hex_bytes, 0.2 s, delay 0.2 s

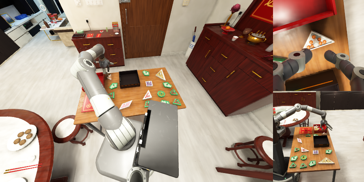R -334 709 806, 1 100 10, 15 -10 98, 21, tips 0 -24 176, 30 124 157, 0 21 178, -30 124 157. Base. Head -76 53. Camera 812, 0 80 60, 100 0 0

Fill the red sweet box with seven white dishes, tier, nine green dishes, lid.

7FC7E990D800800800DC4800800800800800800800800800800800800800800800800800
